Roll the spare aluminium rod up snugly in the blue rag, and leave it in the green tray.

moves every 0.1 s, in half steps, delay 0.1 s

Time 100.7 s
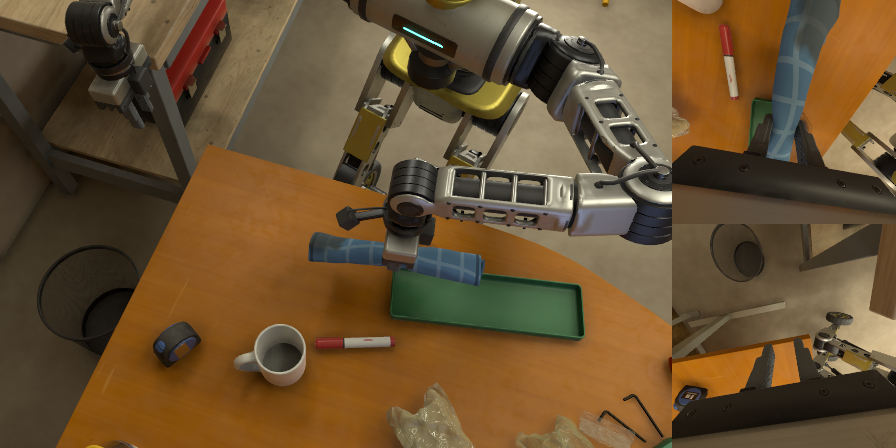C564 R418724413508600498527500596028e429675485 L533728345500600500515500599030e608666340

L594500446500498500500e594516523
L594498446500498500500
L594498446
L592500447499496497500
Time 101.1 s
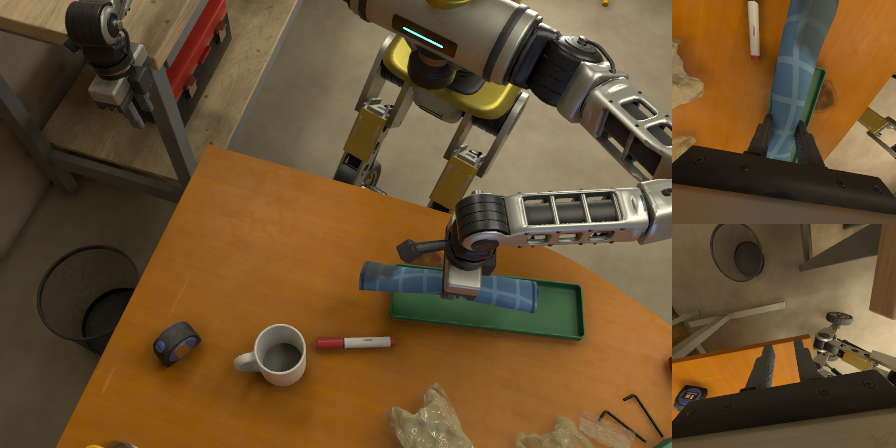C564 R418724413508600498527500596028e429675485 L554728333499600500514500599030e628671346

L584510452
L569520459
L539514478
L513504493
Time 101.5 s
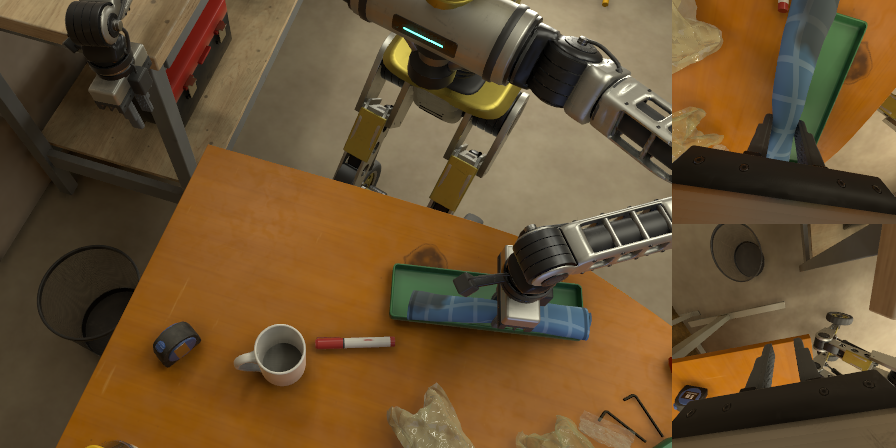C564 R418724413508600498527500596028e429675485 L571731324500600500512500599030e638676351

L500498500500500500500
hold
hold
hold
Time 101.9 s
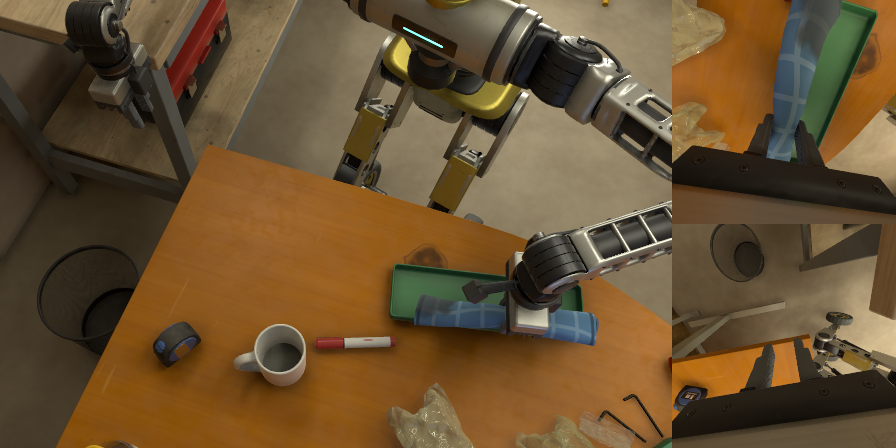C564 R418724413508600498527500596028e429675485 L571731323500600500512500599030e638676351

hold
hold
hold
L502528510
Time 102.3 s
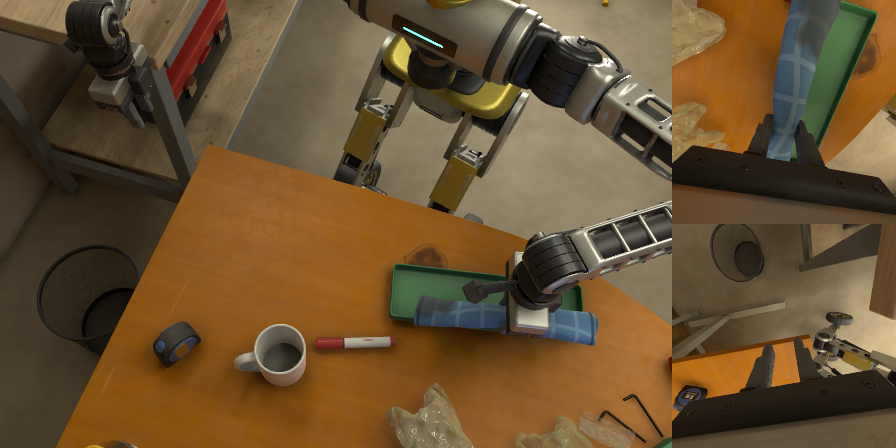C564 R418724413508600498527500596028e429675485 L571731323500600500512500599030e638676351

L502558522
L504564531
L503554538
L505550541e510508507
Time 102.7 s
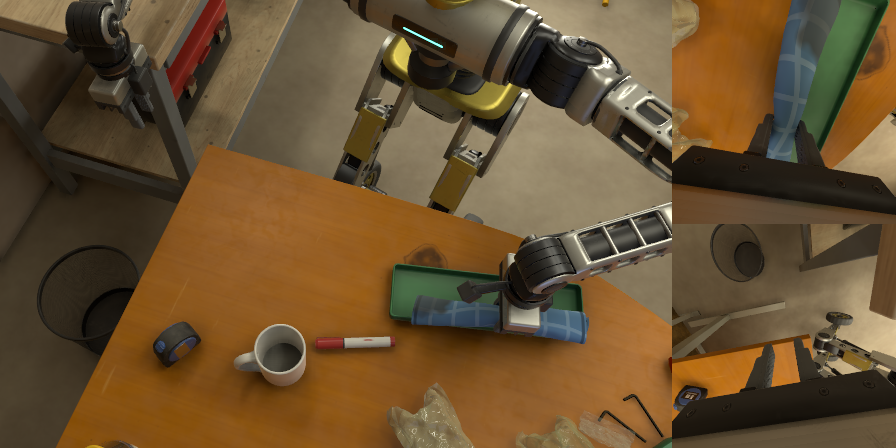C564 R418724413508600498527500596028e429675485 L572742329500600500512500599030e640680352

L505548541
L505538534
L504528527
L501516516
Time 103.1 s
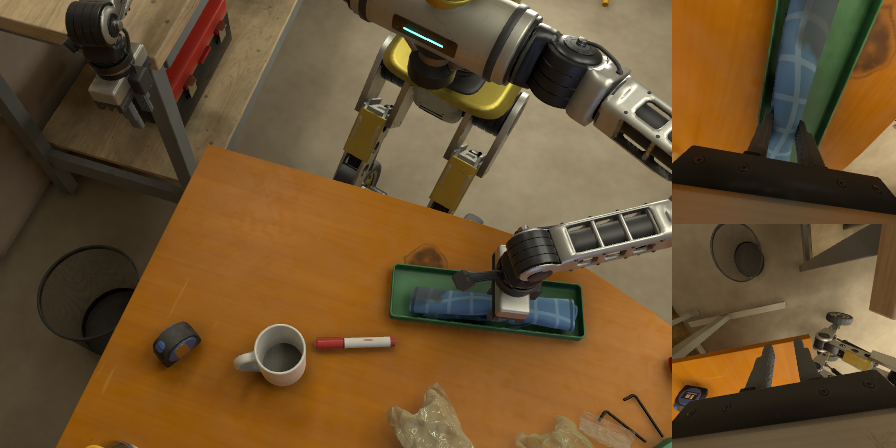C564 R418724413508600498527500596028e429675485 L573752337500600500512500599030e642682353

L500508509
hold
hold
hold
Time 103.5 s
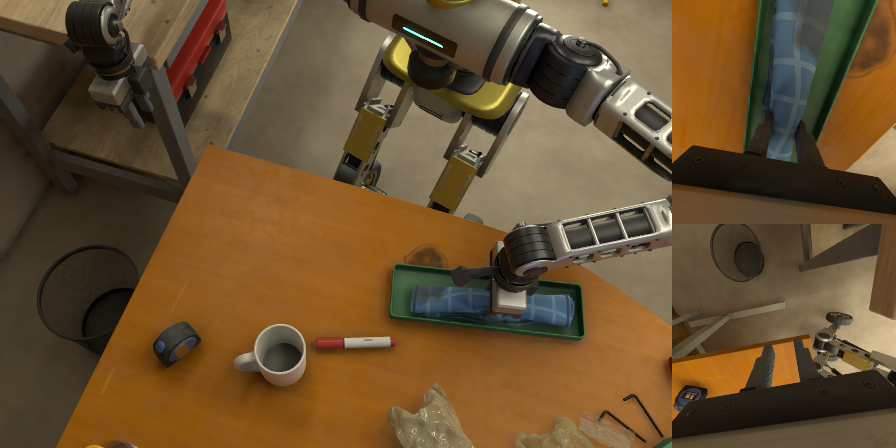C564 R418724413508600498527500596028e429675485 L573754338500600500512500599030e642682353

hold
hold
L500500500500500500520
L500502500
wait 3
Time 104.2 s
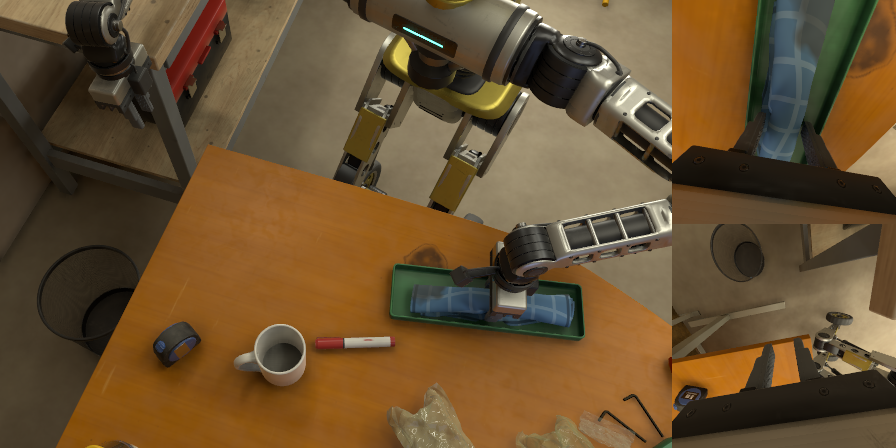C564 R418724413508600498527500596028e429675485 L573754338500600500512500599050e642682353

hold
L500500500500500500520
L500478500
L500444500
L504422502
L508418502
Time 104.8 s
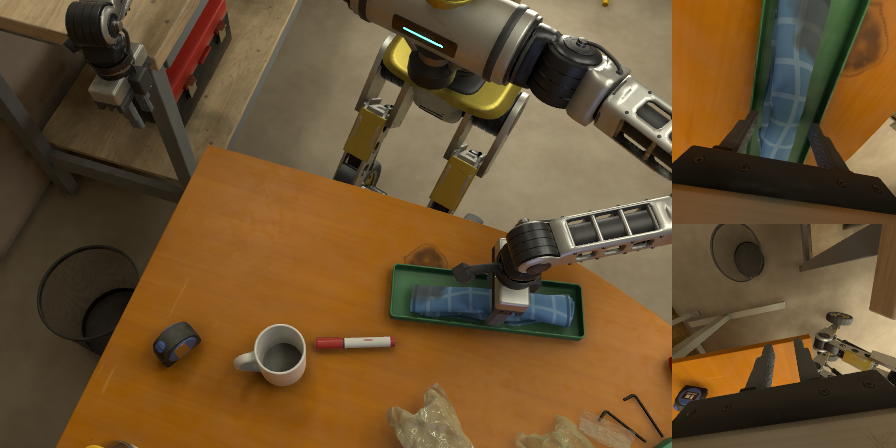C564 R418724413508600498527500596028e429675485 L573746338500600500512500599070e643681355

L514418503
L520420504
L527424505
L531426505
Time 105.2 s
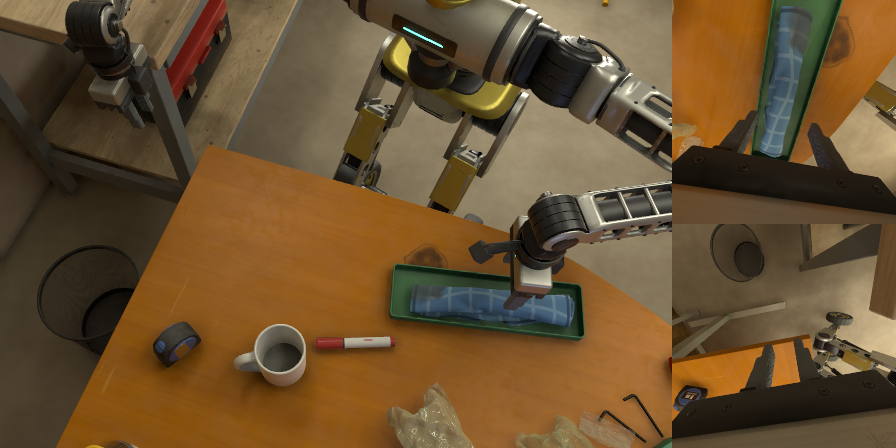C564 R418724413508600498527500596028e429675485 L577728339500600500512500599070e647680358

L525446504
L511476501
hold
hold
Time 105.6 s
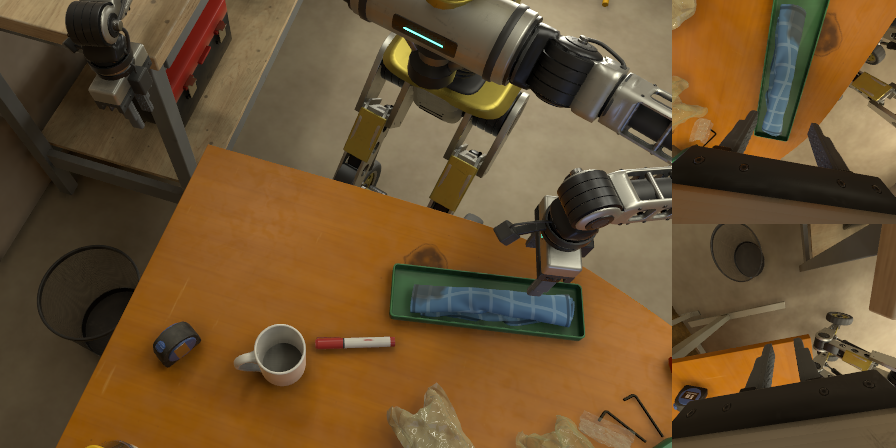C564 R418724413508600498527500596028e429675485 L581719340500600500512500599070e648680360

hold
hold
hold
hold
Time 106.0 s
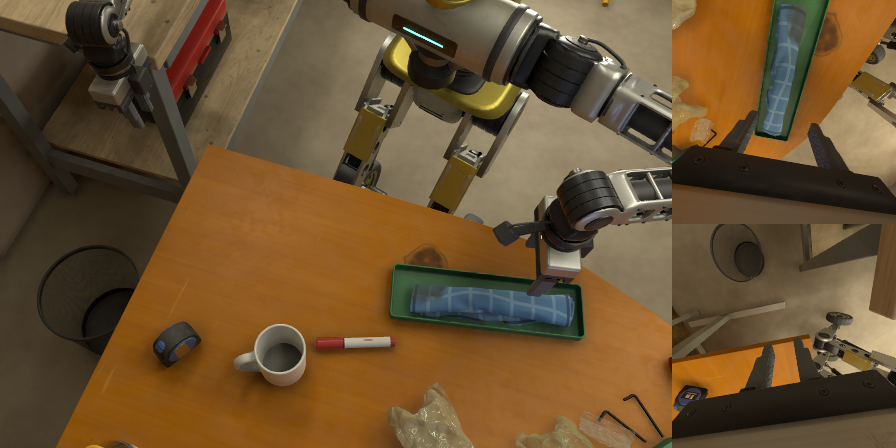C564 R418724413508600498527500596028e429675485 L581719340500600500512500599070e648680360

hold
hold
hold
hold
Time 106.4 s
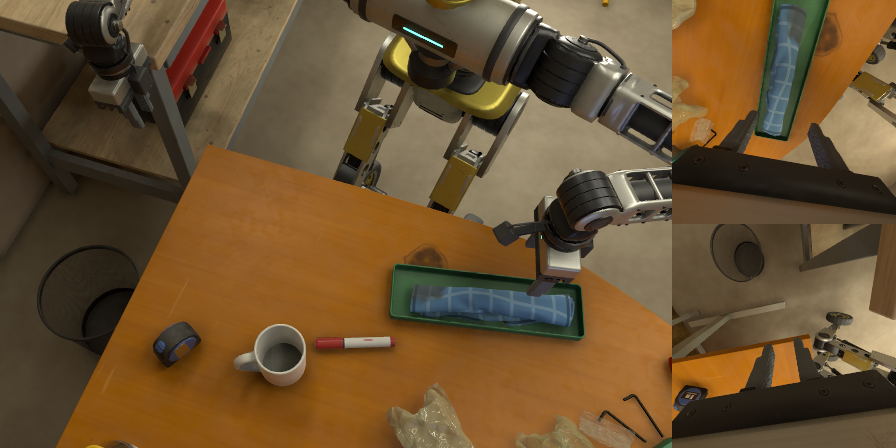C564 R418724413508600498527500596028e429675485 L581719340500600500512500599070e648680360

done
